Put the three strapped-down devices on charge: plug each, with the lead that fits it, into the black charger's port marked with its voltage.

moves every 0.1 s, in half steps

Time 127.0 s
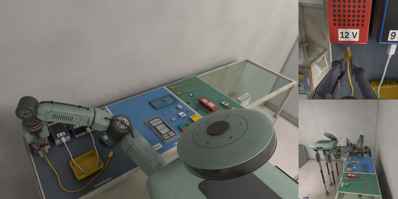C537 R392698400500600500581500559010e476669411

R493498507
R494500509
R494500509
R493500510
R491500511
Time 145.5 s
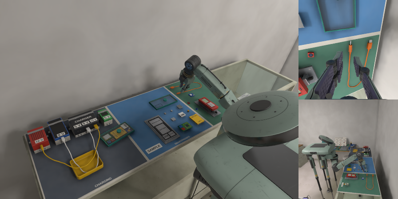C537 R565693535497594533453470583026e626680458

R492532540449500495500e399464541
R494530536454500494500e391470537
R497534530463500497500e404490535
R498544521476500498500e436510527
R501542512489502498500e478514511
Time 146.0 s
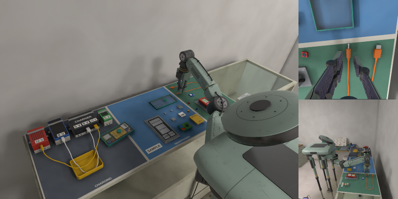C537 R564703542500600500452500588026e602676467

R501532504e502514503
R500516500e510510500
R500510500500500500474
hold
hold
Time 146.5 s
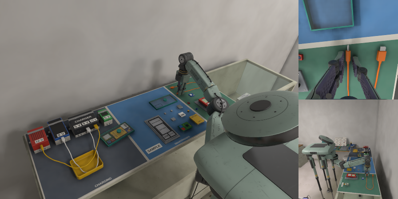C537 R564706542500600499452501588015e602678468

hold
hold
hold
hold
hold
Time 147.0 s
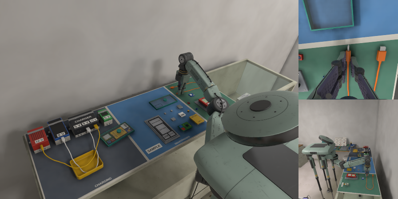C537 R564706542500600499452500588010e602678468

R500498500
R500486500
R500470500
R500462500
R500464500
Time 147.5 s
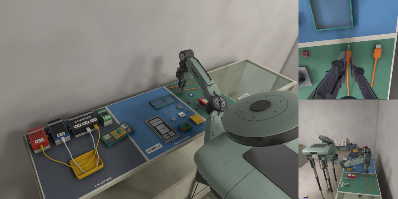C537 R564700542500600499452500588009e600676468

R500478500
hold
hold
hold
R489474498511500502500
R476446498522502506500
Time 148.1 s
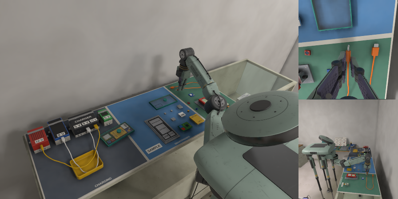C537 R563697542500600502452498588009e599674467

R465416496534504513500
R458400496539506516500e536460471
R452390495542506517500e532456469
R451390494542506517500e526460471
R452388495546506519500e527468473
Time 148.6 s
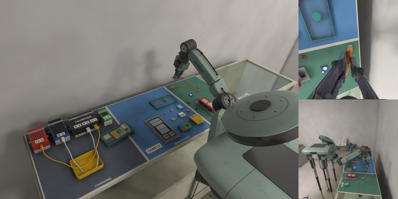C537 R552672541489593535459463583009e607664460

R452390495546506519500e519482481
R452390495544506520500e507494493
R450388496544504520500e495504504
R452388495542504521500e485508511
R454390494540504521500e479508512
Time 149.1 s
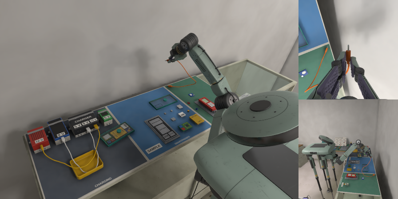C537 R540643540477570568472428564009e607662459

R451392491539506523500e472510516
R449394488537506527500e471506514
R447396482533504533500e465508516
R446394477530504535500e464502511
R444396471527502540500e465494506
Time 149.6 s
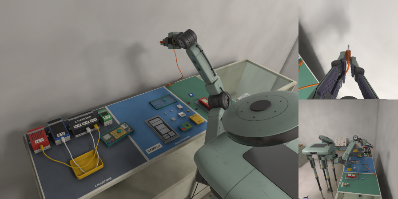C537 R527615535467539586495408539009e599663462

R445398468522500544500e465490503
R442398461518498549500e448500510
R442402458513496552500e441502511
R441410456510494555500
R442408451507492557500
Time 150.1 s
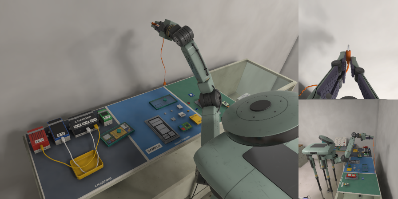C537 R513590526455509589535410527009e587661463

R439416440504488556500
R434428429498484556500
R436460418491484546500
R439490409481484536500e460498497
R450528403474484522500
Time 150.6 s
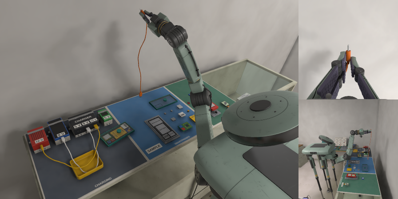C537 R497576507445491583565434537009e574660463

R460556408470486507500
R472578417469486495500
R475592422467488489500
R482594427468488486500e491508504
R482594424467488485500e497504502
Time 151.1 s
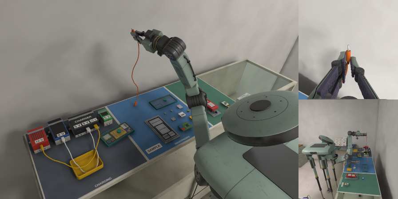C537 R489594485436513576560446559009e569663464

R483596426467488485500e491506501
R483596426467488485500
R486594426463490487500e484510502
R491592423459494488500e509494499
R497592421454498491500e529482496
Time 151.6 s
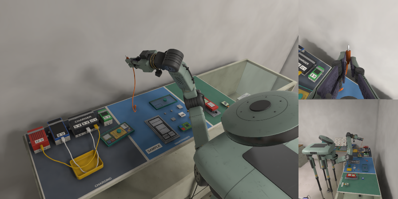C537 R485619465433541562549462579009e568665465

R501590423450502492500e537478493
R506594419444508494500e543474488
R511590420442514495500e530480490
R518588420439524497500e518488494
R521590423436532497500e503498500
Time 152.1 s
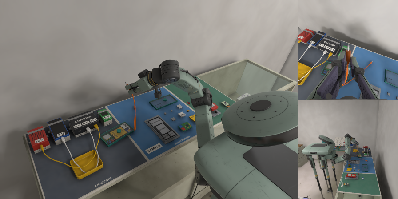C537 R487642444440568542557500582009e576660463

R511596433439536490500e485508503
R497604445443536482500e470516507
R476608470451530474500
R458606493460522465500
R445596516469510461500
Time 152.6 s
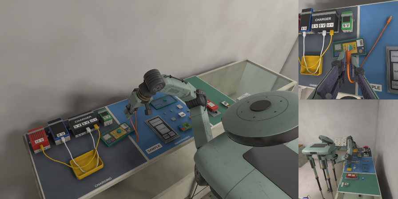C537 R484668434463591520580520557009e567664464

R434590528476500460500e429522497
R428588537482494461500e433506487
R431580540484492465500e434504481
R441572541487494472500e435516485
R451564538490496480500
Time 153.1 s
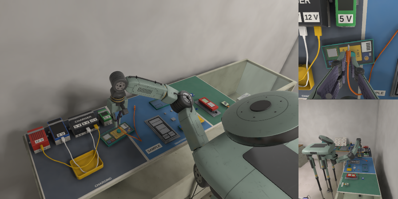C537 R468690442496600501582503557010e549668462

R467546529497498490500
R481528521500498497500
R491514514
R496508508
R498504504
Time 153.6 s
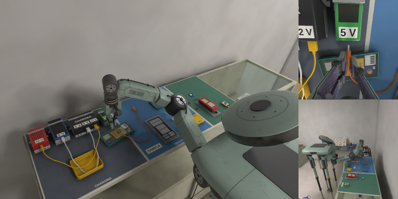C537 R463698447500600500581500558010e544672462

hold
hold
hold
R497498502
R495498504
R492498506
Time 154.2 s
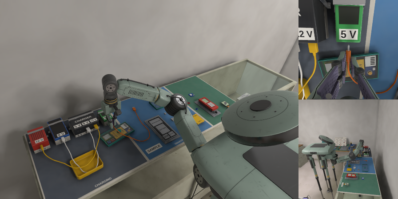C537 R462697448500600500581500558010e544672461

R493500507
R493500510
R494500512
R492500513
R491500514501502502500
